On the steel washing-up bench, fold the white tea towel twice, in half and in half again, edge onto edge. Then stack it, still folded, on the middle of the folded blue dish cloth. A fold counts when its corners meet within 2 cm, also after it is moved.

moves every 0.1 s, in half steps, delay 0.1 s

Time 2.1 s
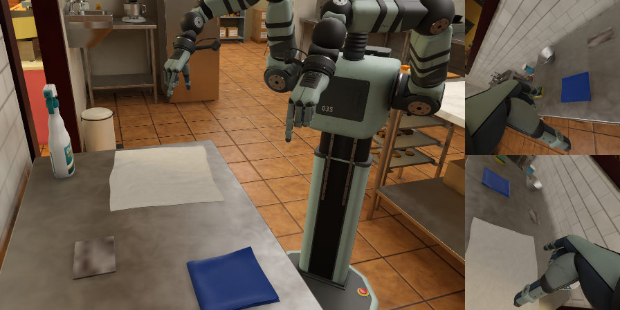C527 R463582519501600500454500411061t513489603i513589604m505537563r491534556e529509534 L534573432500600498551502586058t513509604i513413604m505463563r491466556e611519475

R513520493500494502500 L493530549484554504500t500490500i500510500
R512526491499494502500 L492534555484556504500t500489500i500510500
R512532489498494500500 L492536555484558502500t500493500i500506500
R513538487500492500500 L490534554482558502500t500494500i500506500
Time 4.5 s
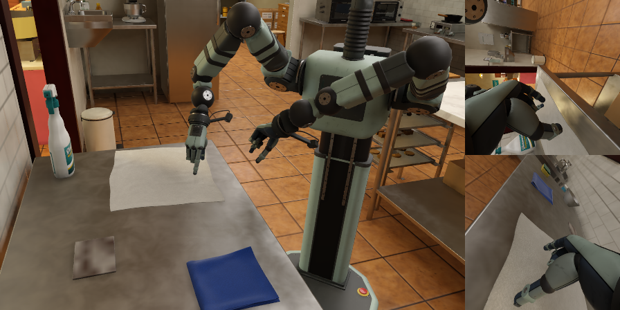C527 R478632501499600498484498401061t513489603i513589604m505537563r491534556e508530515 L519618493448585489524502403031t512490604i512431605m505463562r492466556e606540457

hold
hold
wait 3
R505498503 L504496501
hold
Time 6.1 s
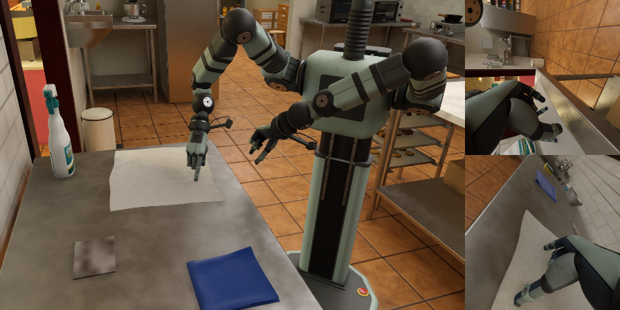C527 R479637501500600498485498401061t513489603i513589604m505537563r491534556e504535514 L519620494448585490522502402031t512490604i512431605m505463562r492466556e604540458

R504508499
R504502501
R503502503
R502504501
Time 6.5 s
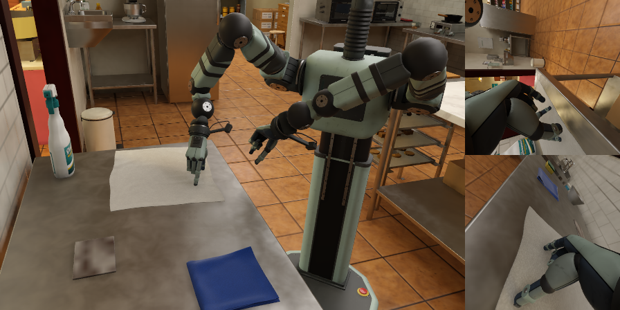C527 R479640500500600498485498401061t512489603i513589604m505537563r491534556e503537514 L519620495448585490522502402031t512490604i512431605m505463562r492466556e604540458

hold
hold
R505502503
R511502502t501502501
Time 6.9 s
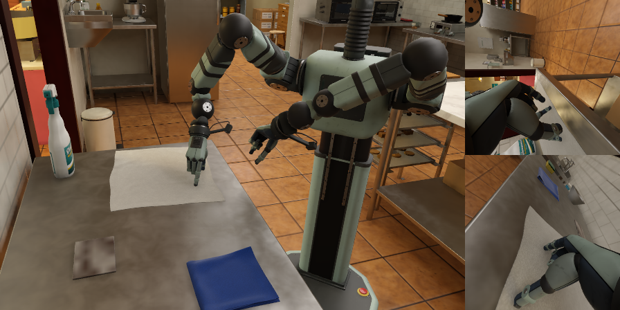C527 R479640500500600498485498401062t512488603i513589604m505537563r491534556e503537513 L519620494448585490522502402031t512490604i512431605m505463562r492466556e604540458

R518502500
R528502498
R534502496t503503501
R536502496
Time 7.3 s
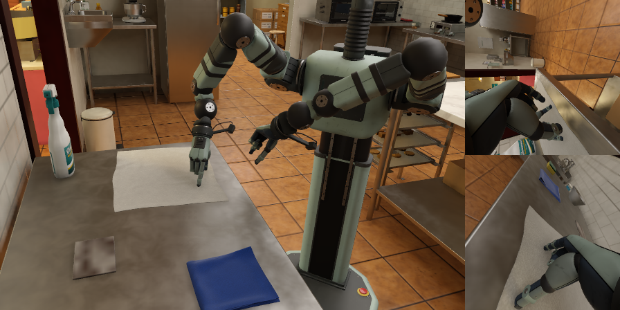C527 R481641500500600498485498401062t511488603i513589604m505537563r491534556e504537513 L519620495448585490522502402031t512490604i512431605m505463562r492466556e604540458

R536502496
R530502497
R522502499t503503502
R512502499
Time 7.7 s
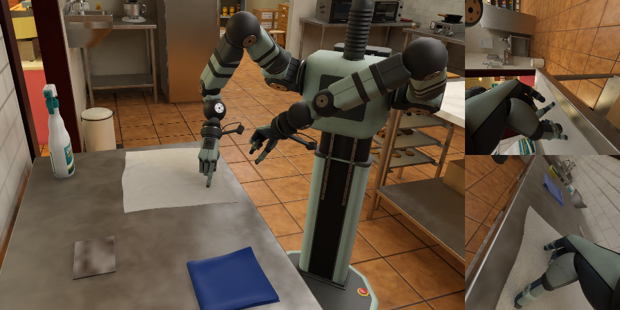C527 R488641499500600498485498401062t512488603i513589604m505537563r491534556e508536511 L519620495448585490522502402031t512490604i512431605m505463562r492466556e604540458

R506502501
Rt504504501
R504502501
hold
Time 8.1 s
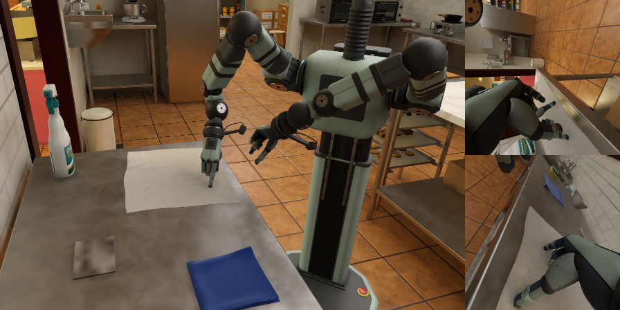C527 R489641499500600498485498401062t512488603i513589604m505537563r491534556e508535510 L519620495448585490522502402031t512490604i512431605m505463562r492466556e604540458

Rt503505502
hold
Rt502505502
R502488501
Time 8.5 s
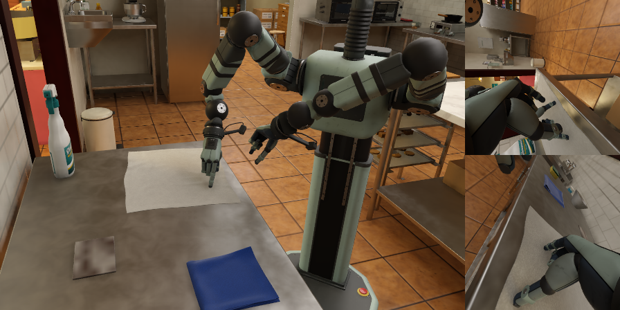C527 R489640499500600498485498401061t513489603i513589604m505537563r491534556e509535510 L519620495448585490522502402031t512490604i512431605m505463562r492466556e604540458

R500468502498498500500
R484450500499494502500t500501500
R459438499499490506500t499498499
R426444501500484508500t498497499
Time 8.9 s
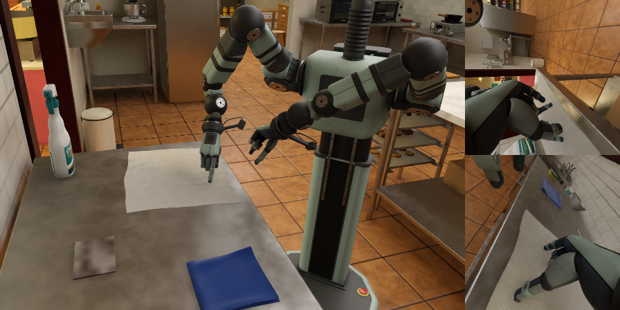C527 R488635499499600498487498401057t515493604i513589604m505537563r491534556e511531513 L519620494448585490522502402031t512490604i512431605m505463562r492466556e604540458

R399460499498476511500t498499500
R385476498499474513500t499507501i500497501e442520526 L489500507
R379482499501474514500t499511501i499493502 L473502517
R387490500501476512500t500513500i500490501 L455506529
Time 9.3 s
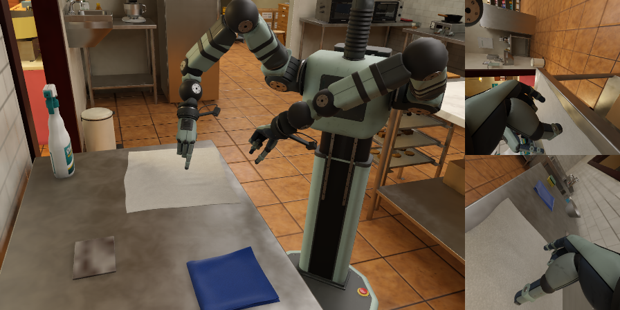C527 R467626498492600497503497400058t513492604i513588604m505537563r491534556e504529520 L518620495448585490522502402031t512490604i512431605m505463562r492466556e603541458

R399502499498480511500t500511500i500489501 L439508539
R418514499498486509500t500505500i500489500 L430514545499502502500
R436526498499492506500t500504500i500491500 L426522546
R457530500499496504500t500503500i500497500 L438530541
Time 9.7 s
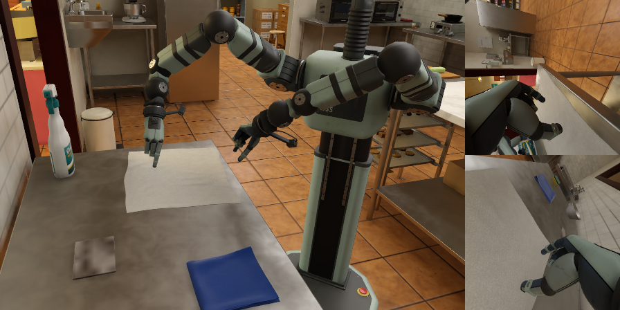C527 R444626498486599495519498402037t513506605i513575606m505537563r491534556e490538527 L505622502448585490521501402031t512490604i512431605m505463562r492466556e592545465

R475526500499498502500t500503500i500497500 L454536531
R489514498500498502500t500505500i500496500m500500499 L472536519e467544518
Rt500499500i500500499m500499500 L486530511e481542505
R504498501t500502500i500498500m500499500 L495518505e488530501
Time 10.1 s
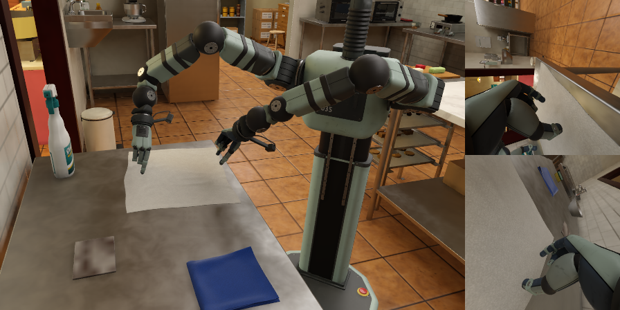C527 R437632498484599495521498402031t513509605i513570606m505537562r491534556e485545529 L493630509448585490521501402031t512490604i512431605m505463562r492466556e581554471

Rt500499500i500501500 L500506502e494514501
Le498506500
Rm500501500
Rt500499500
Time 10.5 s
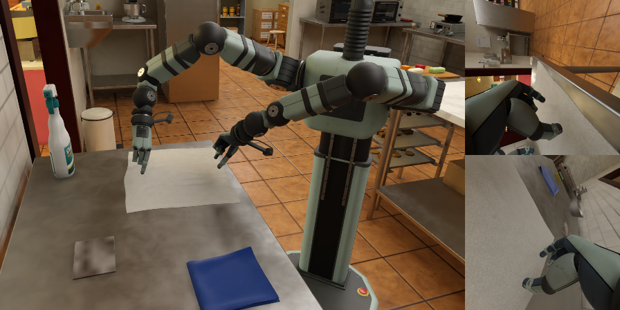C527 R437632498484599495521499402030t513510605i513569605m505536562r491534556e485545529 L492632510448584490521501402031t512490604i512431605m505463562r492466556e580557471

R502510500t500497500i500502500 L503510497t500503500i500497500
R500526500 L501526494
R498536500i500502500 L498536492t500502500
R498536500 L498536492500498498500
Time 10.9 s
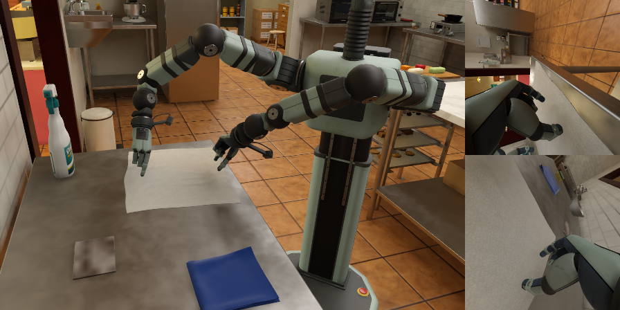C527 R437635498484599495521499402033t513508605i513571605m505537562r491534556e484547529 L492635509447584490521501402033t512492604i512429605m505463562r492466556e580559471

R500528502500500502500 L499526496
R502516501 L500516498500500500500
R503514503 L500510498
R500512502t501501500 L498510499
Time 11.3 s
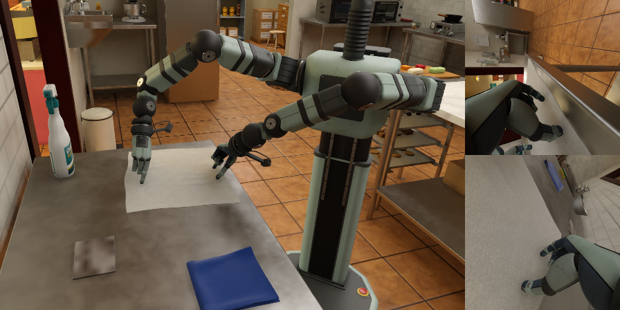C527 R436640498483598495522499402035t512506604i512571605m505537562r491534556e482550528 L492640508448585489522501402035t511493604i512428605m505463562r492466556e578563471

Rt502501500 Lt503500500
R499510502 L498510499t503500501
Rt503502500 Lt504500501i501500501
Ri501500500
R500510502 Li501501501
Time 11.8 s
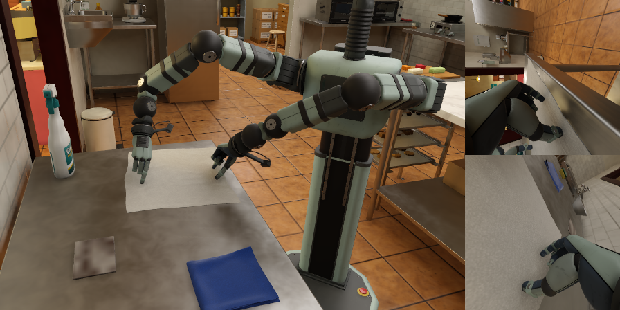C527 R436640498483598495522499402035t511506604i512572605m505537562r491534556e482551529 L491641508447584490522501402035t510494605i512428605m505463562r492466556e578564472

Rt502505500i501496500 Lt503496500i501504500
Rt502507500i501494500 Li501503500
Rt502516499i501485499m500500497r500500498 Lt502496500
R500512502t503524497i502478497 Lt502495500i501504500
R500512502498500499500t503524496i502478496r500500497 L500510498502500500500t502492500i501508500
R501510504t503521496i502482496m500500497 Lt503489500i501511500
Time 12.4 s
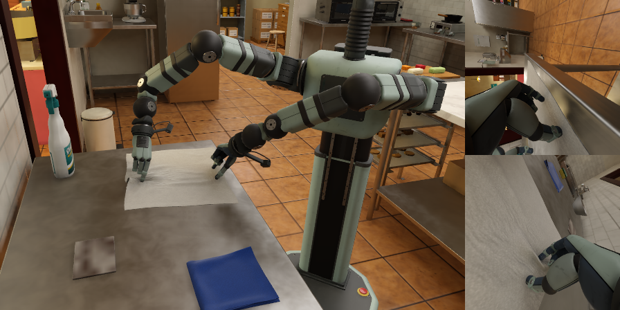C527 R436640497483598495522499402021t511516604i513561605m505537560r491534554e482551529 L491641508447584490522502402035t510493604i512429605m505463562r492466556e578564472

Rt503516497i501488497r500500498 L500510498t503488500i501512500
R502506500t502511498i501492498m500500497r500500498 L501512498501500498500t504489500i501512500
R502508500t502509498i501492498m500500497r500500498 Lt504489500i502513500
R500508500498500499500t503510497i502491497r500500498 Lt504489500i501508499
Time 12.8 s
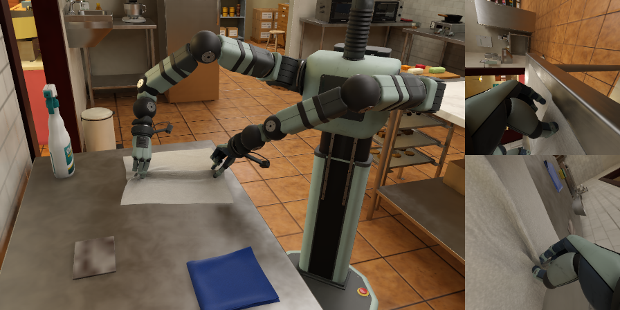C527 R436641498483598494522498402000t512533601i514546602m505537557r491534551e481551529 L490641508447584491521504402022t509484604i511436606m505463562r492466556e578565471

Rt503511497i502490497m500500498r500501498 Lt504489500i502510499
R500510500t503512496i502489496m500500498r500501498 Lt503492500i501510499
Rr500501498 L501514498501500498500t504495500i501508500
Rt502514495i501488495m500501498r500501498 Lt503495500i501509499
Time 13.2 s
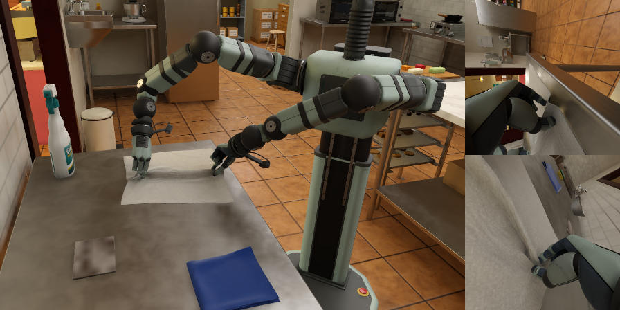C527 R436640498483598493522496402000t512533602i515545603m505537554r491535549e481552530 L490641509447584492521504402011t509475605i512440606m505463562r492466556e578565471

Lt503494500i501510499
Ri502487495r500501499 L503514495i502511499
Lt504494500
Lt503494500i502512499
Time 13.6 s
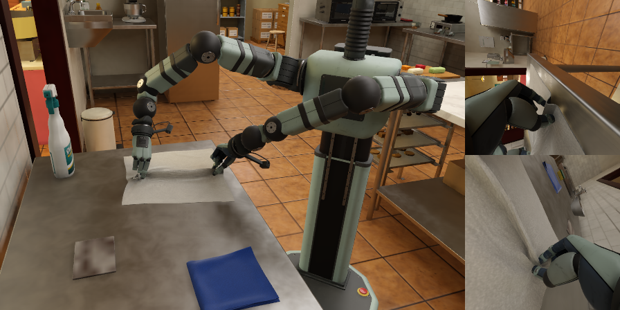C527 R436640498483598492522496402000t512533602i516545603m505538552r491536547e481552530 L490640509446584493521505402006t510471605i512442607m505463562r492466556e578566471

Rt502515494i499487494 L503516493497498497500t503494500i502512499
Lt503494499i502514498
Rt503515494i497490495 Lt502493500i502515498
Rt504514495i495494498 L503514495i503516497
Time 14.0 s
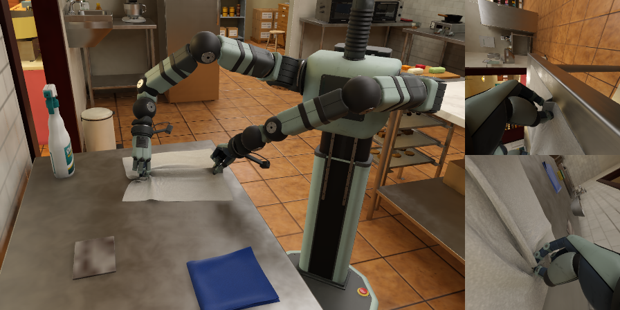C527 R436641497484598492522496402000t510536601i521539601m505538552r491536547e481552530 L490640509446584493521505402000t511465605i512444608m505463562r492466556e578566471

Ri496494497 Lt501495500
R499512502i499491496 L503516495i502514497
Rt508514495i500490495 Lt502490497i502514496
R499510502 Lt503482494i504521493m500501498r500500498
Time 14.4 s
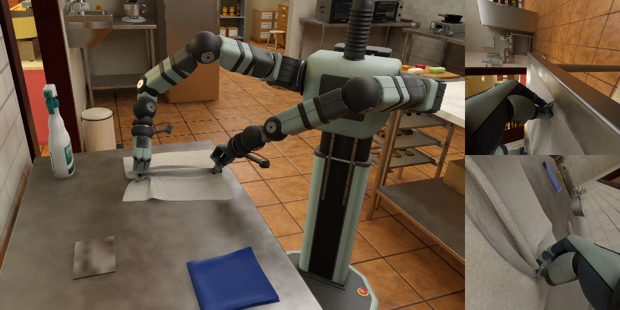C527 R436641497484598492522496402000t506537601i516539601m505538552r491536547e481552530 L490640509446584493522505403000t511463605i513451607m505463562r492466556e578566471

Lt504474489i505527488m500500497
Lt505473488i506528487r500500497
Ri500491496 Lm500500497
Lr500500498
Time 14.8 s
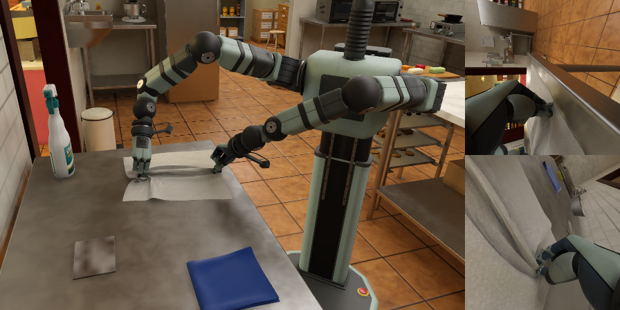C527 R436641497484598492522496402000t506539601i517538601m505538552r491536547e481552530 L490640509446584493522505402000t511462605i513450607m505462560r492466553e578566471

Lm500500497r500500498
Rt509513494 Lr500500498
Lm500500497r500500498
Ri502491495 Lr500500498
Rt510514495 Lr500499498
R497498505 L501502496m500500498r500499498
R497482505i502491496 L501486498497500495500m500500498r500499498e503494497
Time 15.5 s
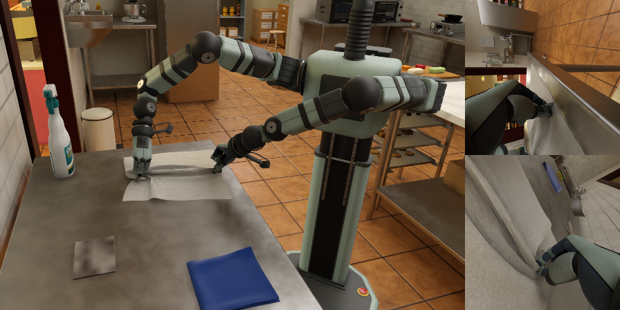C527 R437641497484598492522496402000t504538601i515537601m505538552r491536547e481552530 L490640509446584493522505403000t511462605i513450607m505462556r492466549e578566471

R500464500 L500466502495500497500m500500498e506480499
R504452501499500502500t510508497i501496498 L505450505496500499500t504480492i505524490m500500498r500499499e505468503
R509452504t509503500i500501501 L508448506496500499500t503486495i503518494r500499499e502468508
R507462503t509502500 L506458507498500499500t503487495
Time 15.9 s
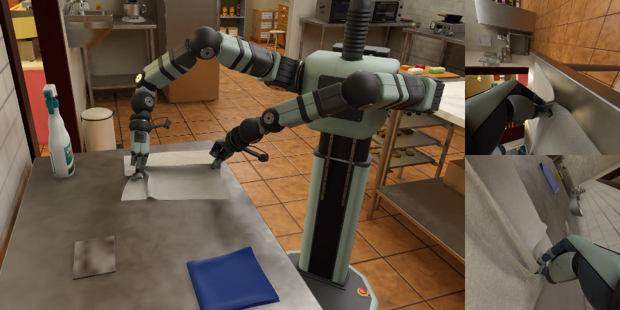C527 R435635497484598493521496402000t504540601i516536601m505538552r491536547e483547530 L490635508448585490522502402000t511462605i513451607m505461555r492465547e579561471

R502478501i499502501 L501474504m500501498
L500492500500500498500
Rt509503500 Lt503486495
hold
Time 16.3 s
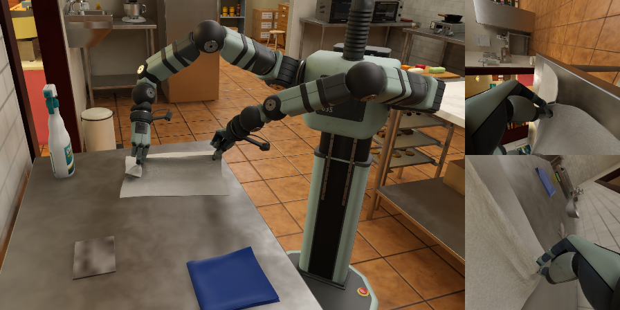C527 R436630498483598492521496402000t504539601i516536601m505538552r491536547e484544531 L490629509449586489522501402000t511463605i513451607m505462553r492464547e580557472

hold
hold
L504498501
R504498499
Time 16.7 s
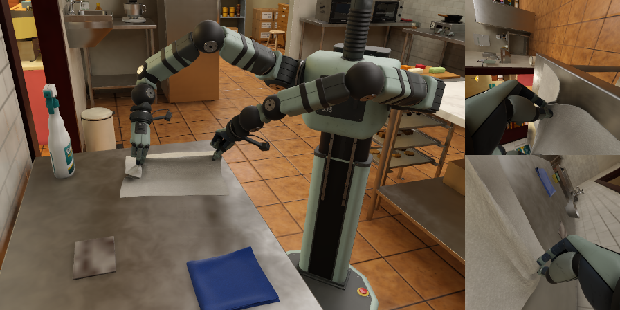C527 R436630498483598492521496402000t504540601i515536601m505538552r491536547e484544531 L490629509450586489522501402000t511463605i513451607m505462552r492464547e580557472

hold
hold
hold
R503504503
R504512507
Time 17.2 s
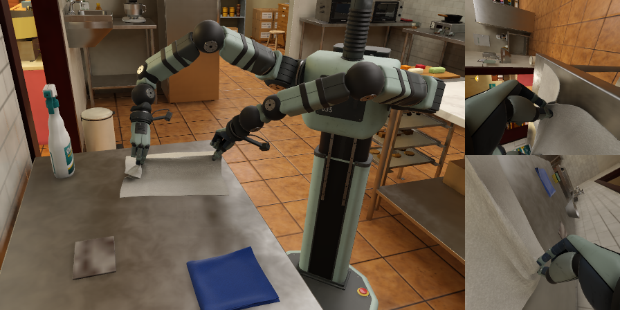C527 R436630498483598492521496402000t504540601i515536601m505538552r491536547e484544531 L490629509450586489522501402000t511463605i513451607m505462552r492464547e580557472

R504518509
R504518509
R503510505t509496502i499508503m500499502r500500502
Rt508483503i497520504m500498506r500498505
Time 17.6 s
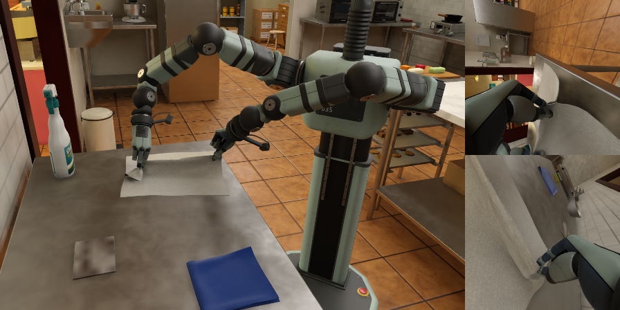C527 R436633499483598492521496402000t504540601i515536601m505538552r491536547e483546531 L490629509450586489522501402000t511463605i513451607m505462552r492464547e580557472

Rt508474504i497529504m500500507r500499505
Rt509473504i497531504m500500508r500499505 L504498501
Rr500499504
Rt501494500i500505500r500499503
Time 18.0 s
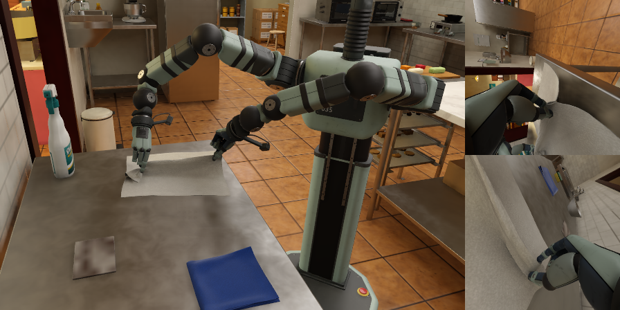C527 R436634499483598492521496402018t512519605i513561606m506537560r491535552e483546531 L490629509450586489522501402000t511463605i513451607m505462552r492464547e580557472

hold
hold
hold
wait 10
R505488497t500506500i500496500
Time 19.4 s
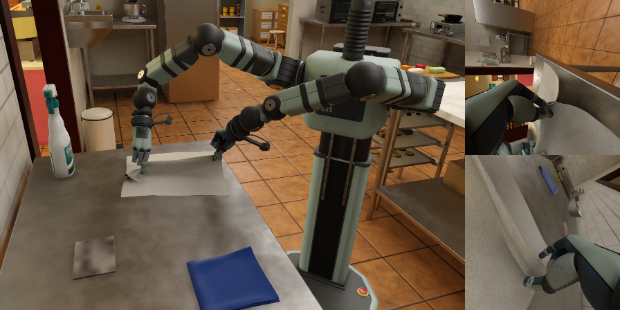C527 R436634499483598492521496402026t513513605i513566606m505537562r491534555e483546531 L490629509450586489522501402000t511463605i513451607m505462552r492464547e580557472

R506478488t500509500i500493500
R509476475t500512500i500490500
R514482464502500500500t500512500i500489500
R516490455t500505500i500494500
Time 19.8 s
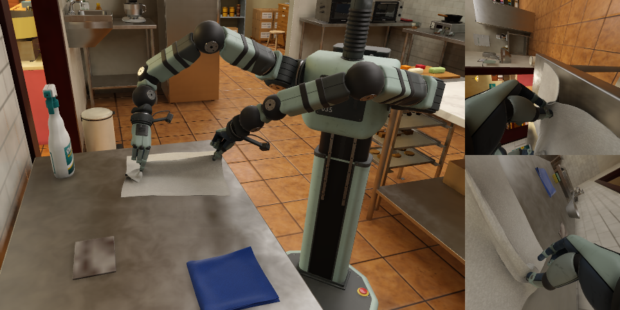C527 R437630495483598493521496402013t513522605i513558606m506537562r491534555e485544530 L490629509450586489522501402000t511463605i513451607m505462552r492464547e580557472

R516498453502500500500t500504500i500493500
R514510456502500501500t500503499i500495499
R513516460502500501500t501510497i502489497m500500498r500500499
R511520469t500502499i500497499m499500500r500500501
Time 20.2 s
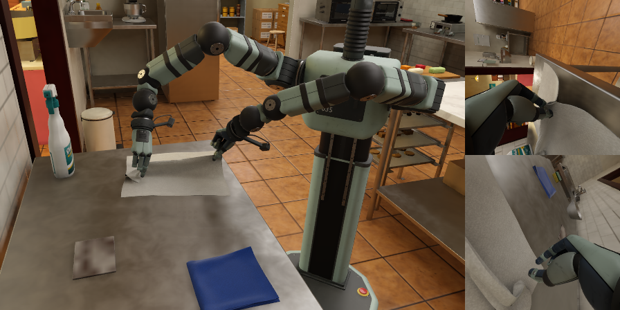C527 R440631485483598495521498402003t513528604i513550605m506537562r491534555e488544524 L490629509450586489522501402000t511463605i513451607m505462552r492464547e580557472

R508524480i500501501
R506524488t499497501m500500501r500500501
R505520495500500500500
R504510499i500501500
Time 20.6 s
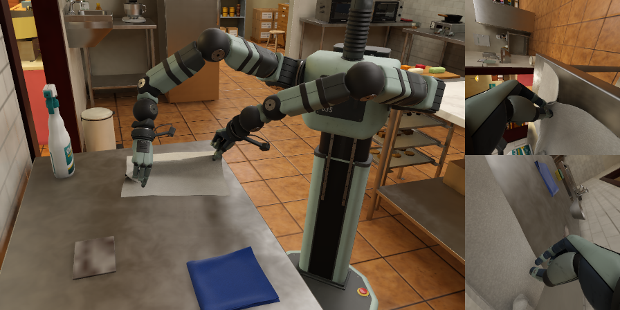C527 R441637481483598495521499402001t513530604i513549606m505537562r491534556e488548521 L490629509450586489522501402000t511463605i513451607m505462552r492464547e580557472

hold
R504498501
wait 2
R504506499
R504512499
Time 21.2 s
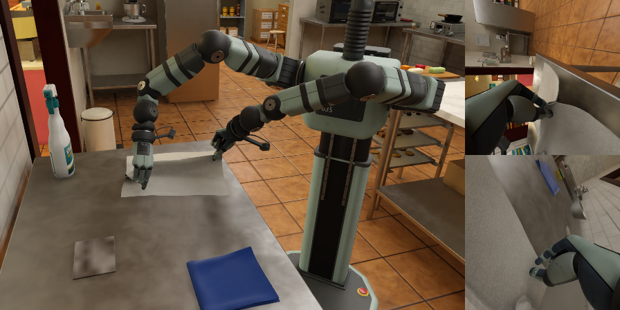C527 R441638481483598495521499402001t512529604i513550606m505537562r491534556e488549521 L490629509450586489522501402000t511463605i513451607m505462552r492464547e580557472

R502510501
R500506502
R502504501
R504504501502498501500
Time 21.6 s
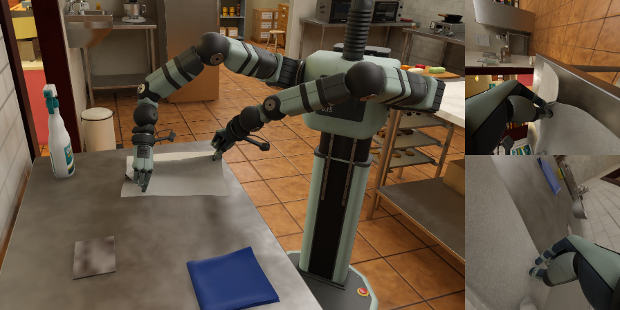C527 R441640481483598495522499402001t512529604i513549605m505537562r491534556e487551521 L490629509450586489522501402000t511463605i513451607m505462552r492464547e580557472

R507504494502496501500
R513504485502494500500
R521504477500490500500
R528506469500486500500i499503501
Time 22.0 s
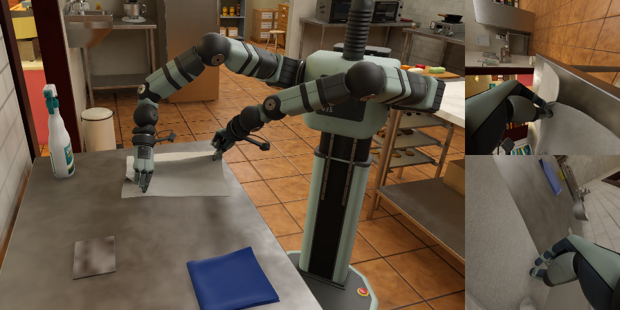C527 R442640479483598495524499403001t512529604i514548605m505537562r491534556e488551520 L490629509450586489522501402000t511463605i513451607m505462552r492464547e580557472

R531506466500484500500t501500501
R529504467502484500500t502500501i499504501
R525506474502488500500i499504501
R520506481500490498500
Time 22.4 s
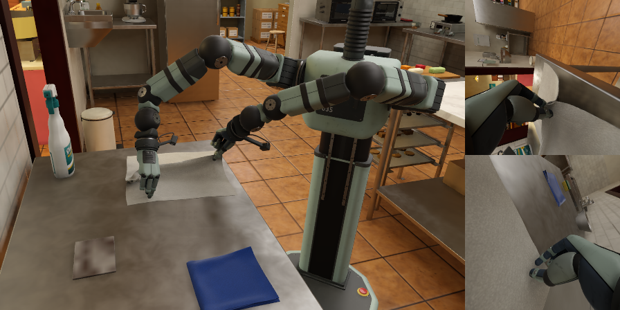C527 R447640472483598493534500406002t511528605i513548605m505537562r491534556e489552517 L490629509450586489522501402000t511463605i513451607m505462552r492464547e580557472

R514506489t503501500i499504501
hold
Rt504502499
hold
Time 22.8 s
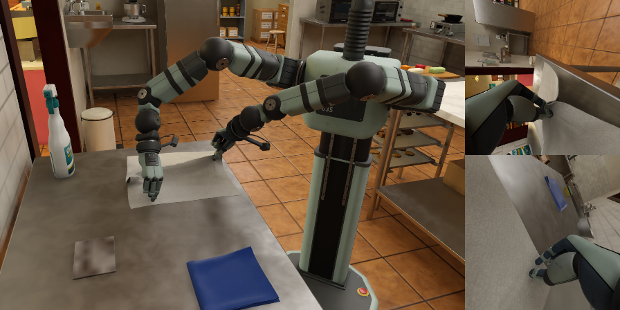C527 R449640469484598493538499408002t511528605i513550606m505537562r491534556e490553516 L490629509450586489522501402000t511463605i513452607m505462552r492464547e580557472

hold
Ri499503500
hold
R506506499t502500500i499504500
R511504493500496500500
R517504486500492500500t502500500
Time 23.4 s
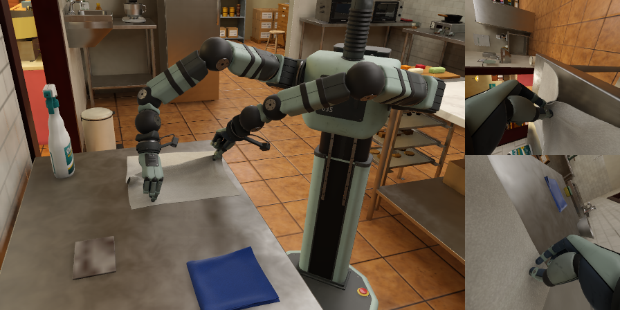C527 R449640469484598492539499408002t513529604i513551605m505537562r491534556e490553516 L490629509450586489522501402000t511463605i513452607m505462552r492464547e580557472

R524504480500488500500t501502500i500499500
R529504475502486500500t500506498i501494498m500500499r500500498
R529504475502486500500t501511496i502489496m500500497
R526504478500488500500t501511496i502489496r500500497
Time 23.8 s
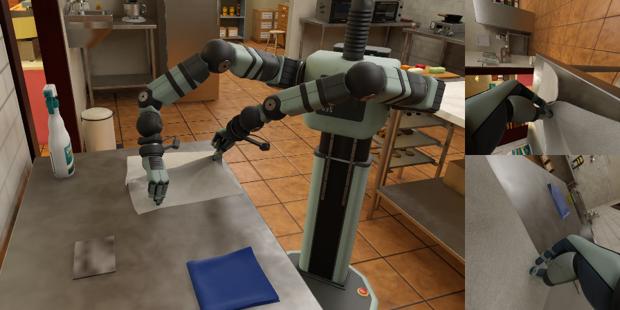C527 R454640464485599492547500412000t513532603i514548604m505537562r491534555e491554514 L490629509450586489522501402000t511463605i513452607m505462552r492464547e580557472

R523502482500490500500t501509497m500500497
R518502488500492500500t501509497i501492497m500500497r500500498
R511502493t501508497r500500498
Rt501506498i501494498m500500497r500500498
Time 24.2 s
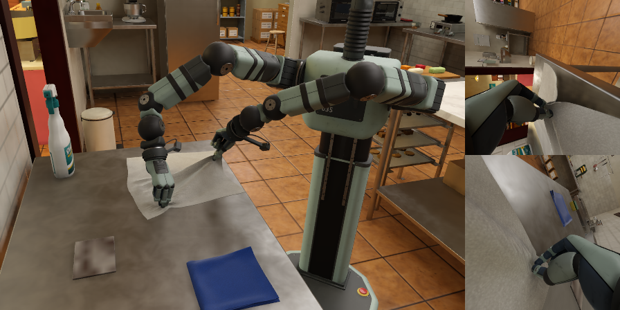C527 R457640460485598491552500415000t512535602i514544603m505537558r491534552e492555512 L490629509450586489522501402000t511463605i513452607m505462552r492464547e580557472

Rt501504499i500497499r500500498
Rt501501500i500500501m500500498r500500498
Rt501500501i500501501m500500498r500501498
Rt501499501i500502501
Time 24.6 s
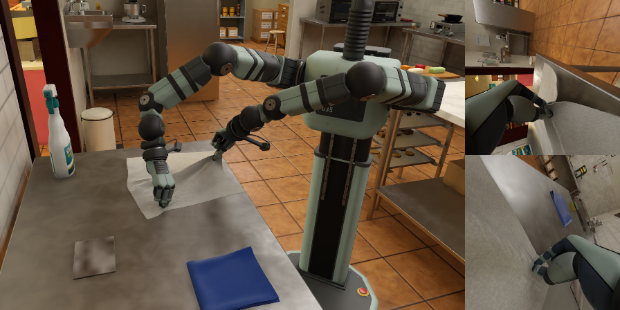C527 R457640460486598490553500415000t512535603i514543603m505537556r491534550e492556512 L490629509450586489522501402000t511463605i513452607m505462552r492464547e580557472

hold
R502504501t501499501i499502501m500500502r500501501
R502498501i499502501m500500502r500500502
R502496501t501497501i499504501
R502494501t500492501i499508501m500501503r500499503
R502492501t500487501i499512501m500501503r500499504
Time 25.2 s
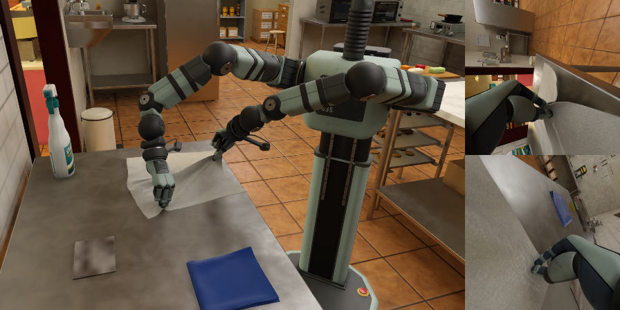C527 R457640460486599491553500415000t512534604i514546605m506537556r491535550e492555512 L490629509450586489522501402000t511463605i513452607m505462552r492464547e580557472

R505492503t500487500i499511500m500499505r500499504
R505492503r500500503
R504492501i500504500m500499503
R501484504
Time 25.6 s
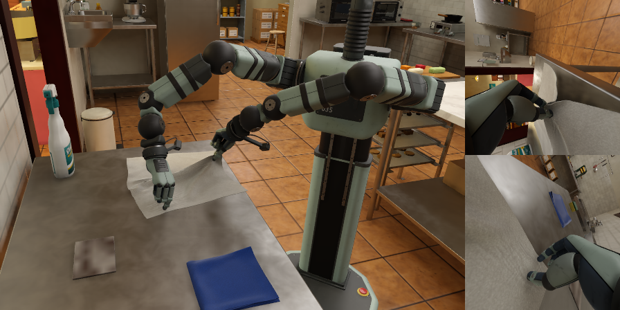C527 R457639460486599491552500415014t512521604i513558605m506537561r491534555e493554512 L490629509450586489522501402000t511463605i513452607m505462552r492464547e580557472

R498470509
R489460523500502498500
R478456538501506496500
R468466555504508491500
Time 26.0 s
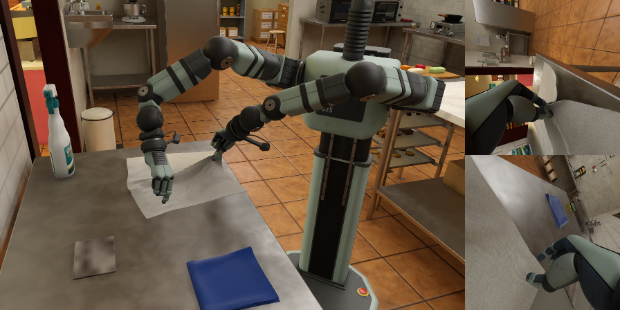C527 R456633462486599491552499415016t513519604i513560605m506537562r491534555e492551514 L490629509450586489522501402000t511463605i513452607m505462552r492464547e580557472

R458484565507512488500
R455496570507514486500
R457500570507514484500
R463506560506512488500e456528557
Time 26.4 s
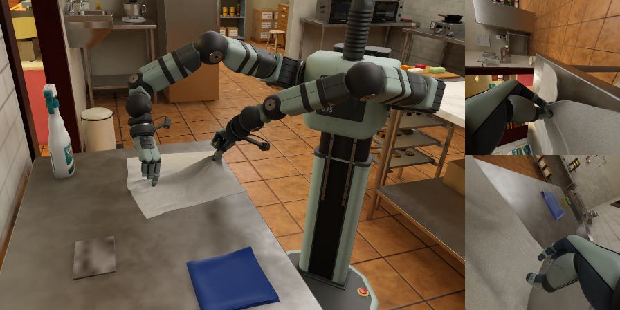C527 R447629476494600496545499410016t513519604i513560605m506537562r491534555e485551524 L490629509450586489522501402000t511463605i513452607m505462552r492464547e580557472

R471516550504508493500e466530547
R480520536 L504498501
R489524523
R497518513
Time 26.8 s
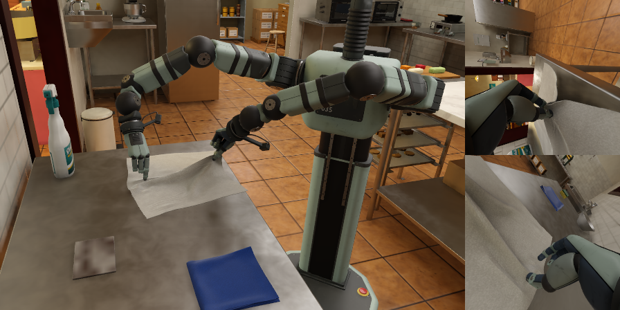C527 R440633487500600499539499408016t513519604i513560605m506537562r491534555e478556534 L490629509450586489522501402000t511463605i513452607m505462552r492464547e580557472

hold
hold
hold
hold
R504502501t500497500i500502500
